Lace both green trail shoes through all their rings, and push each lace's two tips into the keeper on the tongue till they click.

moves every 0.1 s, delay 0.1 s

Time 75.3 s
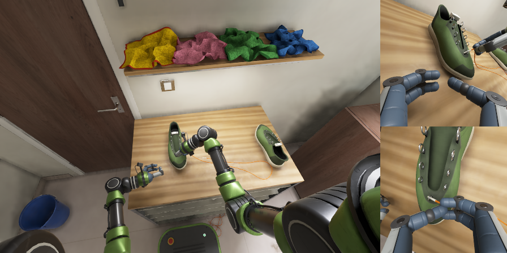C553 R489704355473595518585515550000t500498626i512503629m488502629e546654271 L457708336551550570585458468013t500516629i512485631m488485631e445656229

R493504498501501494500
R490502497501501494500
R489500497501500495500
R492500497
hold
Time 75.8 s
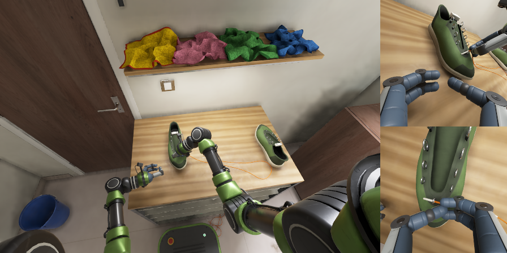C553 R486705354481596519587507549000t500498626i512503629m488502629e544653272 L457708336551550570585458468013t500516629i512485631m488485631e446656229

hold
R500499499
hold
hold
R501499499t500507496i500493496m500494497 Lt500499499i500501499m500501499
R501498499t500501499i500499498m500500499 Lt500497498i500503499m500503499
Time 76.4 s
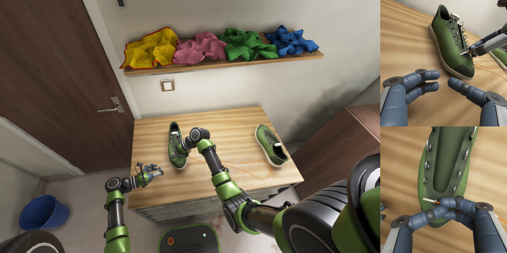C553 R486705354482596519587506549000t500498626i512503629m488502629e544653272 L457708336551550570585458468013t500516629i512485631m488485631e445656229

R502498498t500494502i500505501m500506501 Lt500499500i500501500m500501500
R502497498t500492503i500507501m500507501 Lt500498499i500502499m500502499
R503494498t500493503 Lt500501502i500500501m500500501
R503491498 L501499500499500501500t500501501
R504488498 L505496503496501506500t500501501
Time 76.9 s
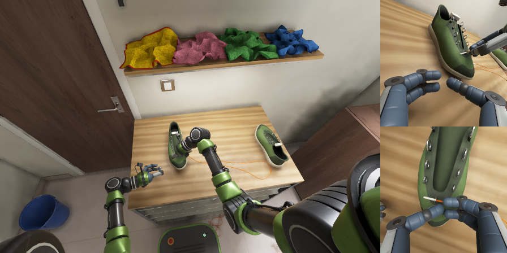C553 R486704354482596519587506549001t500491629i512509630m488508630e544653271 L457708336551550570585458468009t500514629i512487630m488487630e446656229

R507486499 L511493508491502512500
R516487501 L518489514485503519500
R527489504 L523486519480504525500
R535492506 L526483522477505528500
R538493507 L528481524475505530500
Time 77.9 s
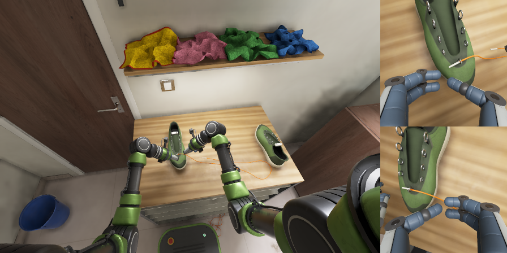C553 R504697356482596519587507549003t500489630i512510630m488510630e548654270 L472701349514595529595496468010t500514629i512487631m488487631e444654252

L511499502
R500499498
hold
hold
hold
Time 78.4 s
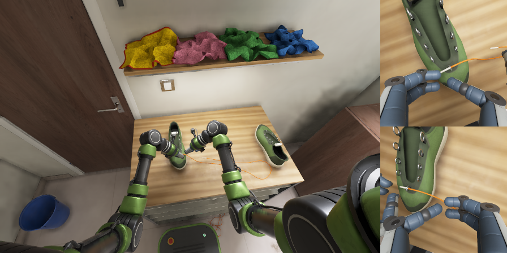C553 R505697357482596519587506549003t500489630i512510630m488510630e548654270 L477701351508597523594501466010t500514629i512487631m488487631e446653258

hold
R503502497503501506500t500496500i500503501m500504501 L501503500500501503500
R507506495508501513500 L501507500500502507500
R512512492514501523500i500503500m500503500 L502510501501503510500
R516516490519502532500t500499500 L502512501501504511500
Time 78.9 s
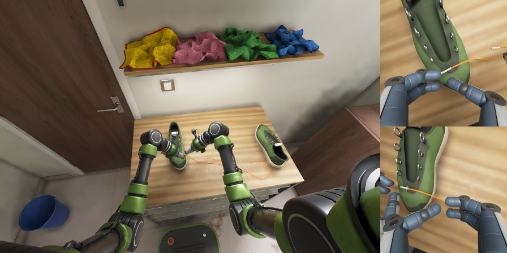C553 R505698356477595522587510549008t500486630i512512631m488512631e549654267 L477702351505597523594503466010t500514629i512487631m488487631e446653258

R519518489522502538500 L501511501501503510500
R520519489523502540500 L501510501500503507500
R517516491521503535500 L499509501
R513512494517503527500 L499507501500501502500
R507507496511502516500
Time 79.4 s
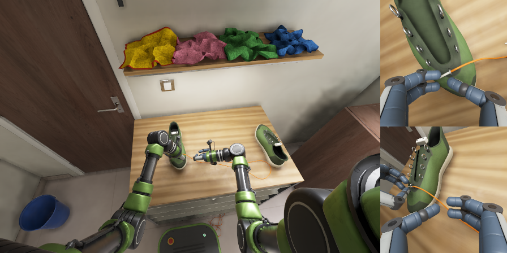C553 R511705353438564545576536554011t500485630i512513630m488513630e552656254 L477706352495597524591514462010t500514629i512487631m488487631e447652261

L499502500
R501501499502500503500
hold
hold
hold
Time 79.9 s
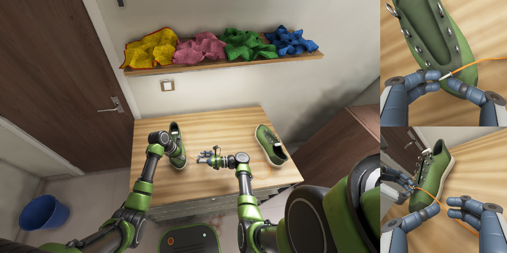C553 R513706353430549552571541557011t500485630i512513630m488513630e552656254 L477707352494597524591515461010t500514629i512487631m488487631e448652261

L500501499t500496501i500505500m500505500
hold
Lt500496501i500505500m500505500
Lt500496501i500505500m500505500
Lt500496501i500505500m500505500
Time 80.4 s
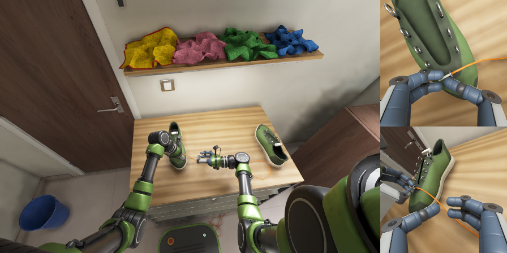C553 R513706353430550552571541557011t500485630i512513630m488513630e552656254 L477707352494597524591515461000t500509629i512492631m488492631e448652261

Lt500499499i500501499m500501499
Lt500499498i500500498m500500498
Lt500497498i500503498m500503498
hold
hold
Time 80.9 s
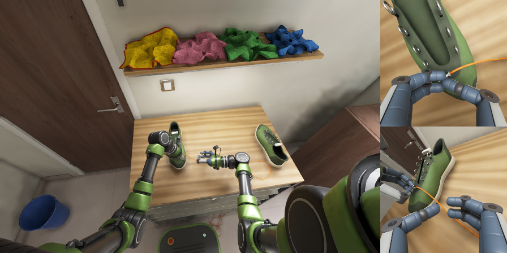C553 R513706353430550552571541557011t500485630i512513630m488513630e552656253 L477708352494597524591515461000t500506628i512495630m488495629e448652261

hold
hold
hold
hold
L497499498
L493498497
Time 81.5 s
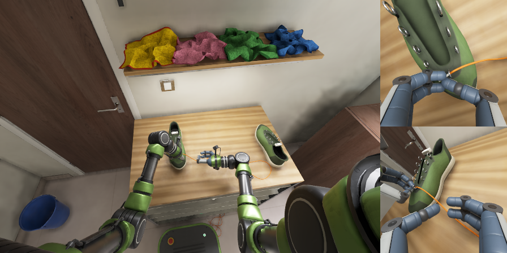C553 R513706353430550552571541557011t500485630i512513630m488513630e552656254 L477708352494597524591515462000t500505628i512496630m488496630e448652261

L487496495
L480495493
L476494490
L474494489
L479495490
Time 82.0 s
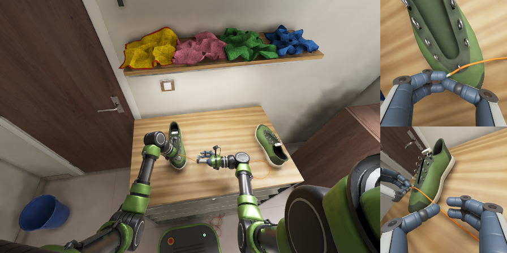C553 R513706353430550552571541557011t500485630i512513630m488513630e552656253 L472706350494597524591515462000t500505628i512496630m488496630e446653258

L486496494
R500499499
hold
hold
hold
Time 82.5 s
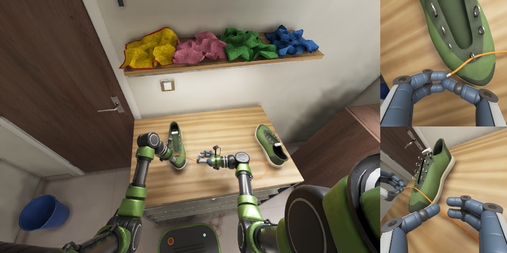C553 R513706353430550552571541557011t500485630i512513630m488513630e552656254 L466705348494597524591515461000t500505628i512496630m488496630e445654256

hold
L491500494500500501500
L479500488501500502500
L462501479501500504500
L447501471502500506500
L435502464502500507500
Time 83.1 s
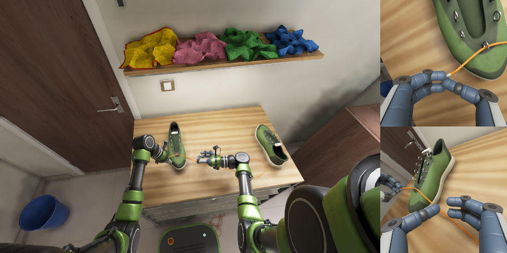C553 R513706353430550552571541557011t500485630i512513630m488513630e552656253 L459705344492597524591518462000t500505628i512496630m488496630e444654252

L427502460502499509500
L423502458502499509500
L422503457501499510500
L421503457501500510500
L421503457501500510500
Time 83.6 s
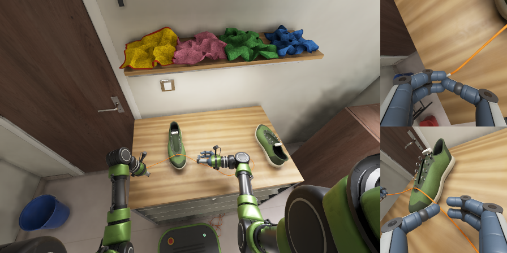C553 R513706353430550552571541557011t500485630i512513630m488513630e552656254 L429706329481594527588529463000t500505628i512496630m488496630e442656238

L421502457502500510500
L422502457502499510500
L425502458502499509500
L431503461501499509500
L443502468501500507500
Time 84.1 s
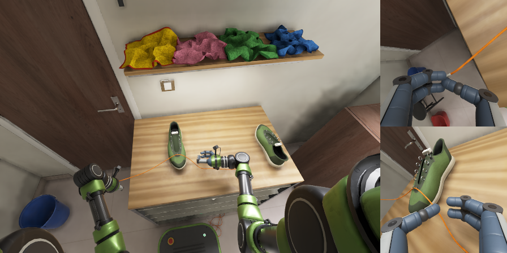C553 R513706353430550552571541557011t500485630i512513630m488513630e552656254 L397707313470590530584540464000t500505628i512496630m488496630e446656230

L457502477500501506500
L477501490498506505500
L495502502495512505500
L510503514493523506500
L520505523491532509500
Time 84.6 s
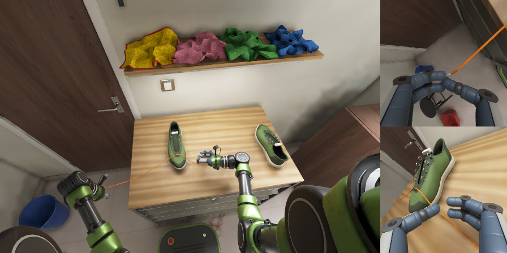C553 R513706353430550552571541557011t500485630i512513630m488513630e553656254 L385708307466589531578545456000t500505628i512496630m488496630e446656231

L527506530490540511500
L531506534488545513500
L533506536487548513500
L533507536485549512500
L533507536484550511500
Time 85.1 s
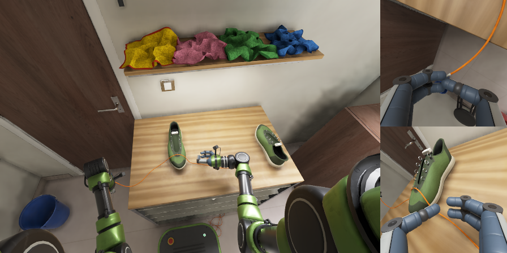C553 R513706353430550552571541557011t500485630i512513630m488513630e553656254 L396711320471589536532544416000t500505628i512496630m488496630e443656235

L533507537482550510500
L532506537480549509500
L532506537477549507500
L531506536475548504500
L531506535473547502500
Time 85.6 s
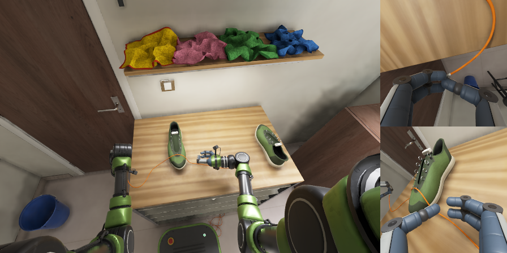C553 R513706353430550552571541557011t500485630i512513630m488513630e552656254 L409714335482595527463519409000t500505628i512496630m488496630e440655249

L532505535474547500500
L535505534477548498500
L539506533483549496500
L543507533488549495500
L549508532492549495500
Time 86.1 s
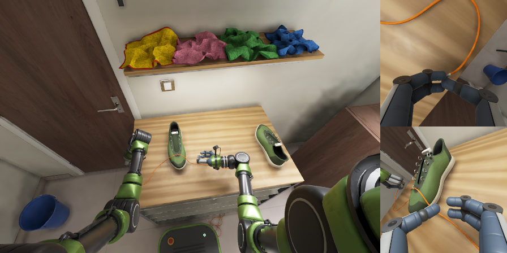C553 R513706352430550552571541557011t500485630i512513630m488513630e552656253 L423717348493600503413496450000t500505628i512496630m488496630e442650269

L554508531495547496500
L551509527498541497500
L545510523500532498500
L533511516501520498500
L523511511
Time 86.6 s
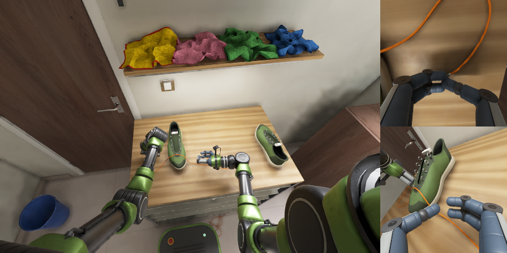C553 R513706353430550552571541557011t500485630i512513630m488513630e552656253 L443721360498600499400498506000t500505628i512496630m488496630e448646276

L512508506
L506505502501501499500
hold
hold
L499499499
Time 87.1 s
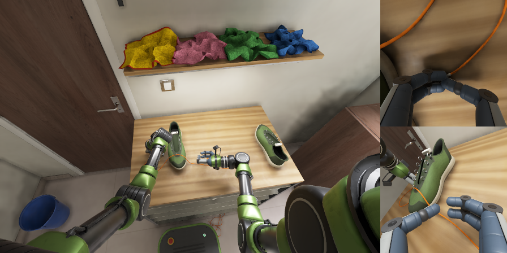C553 R513706353430550552571541557011t500485630i512513630m488513630e552656253 L447724362499600500401499512000t500505628i512496630m488496630e451645278

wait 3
L499499499
hold
L499499499
hold
hold
Lt500499500i500501499m500501500
Lt500504501i500496500m500496500
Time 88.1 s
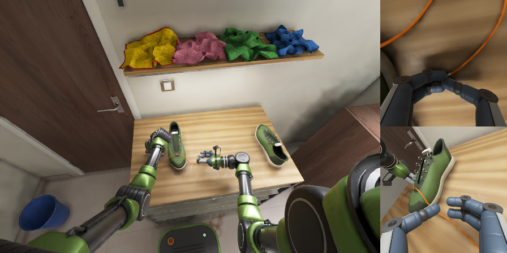C553 R513706353430550552571541557011t500485630i512513630m488513630e552656253 L447724363500600500401499512000t500505628i512496630m488496630e450645278

Lt500509502i500491501m500491501
Lt500510502i500490501m500490501
Lt500507501
Li500497500
hold
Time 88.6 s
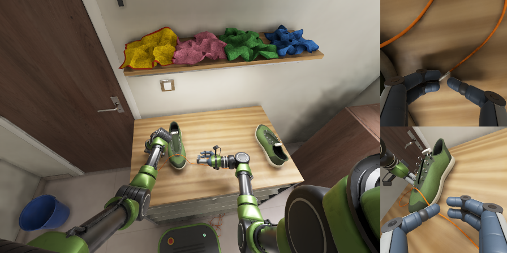C553 R513706353430550552571541557011t500485630i512513630m488513630e552656253 L447724363500600500401499512011t500515630i512486631m488486631e450645278

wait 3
L500496499
L500490499500500501500
L500485497500496502500
L499483493500489502500
L499485487501478503500
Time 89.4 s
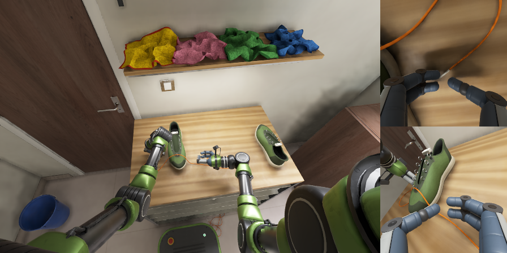C553 R513706353430550552571541557011t500485630i512513630m488513630e552656253 L447721362498600500400498509013t500516630i512486631m488485631e450645278

L499490481502466504500
L498493476505456503500
L497495473510449501500
L496496472516446497500
L495496474522447492500
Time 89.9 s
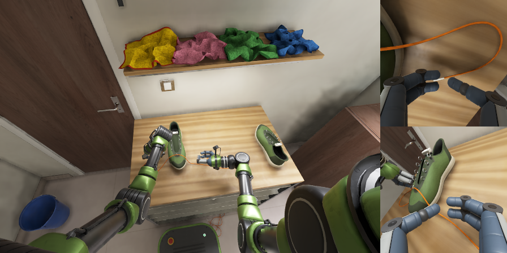C553 R513706352430550552571542557011t500485630i512513630m488513630e552656253 L446718355494600506410497457013t500516630i512486631m488485631e450646276

L494496477525448487500
L494496480524448484500
L494496483520447481500
L493495487515446480500
L493495491509445479500
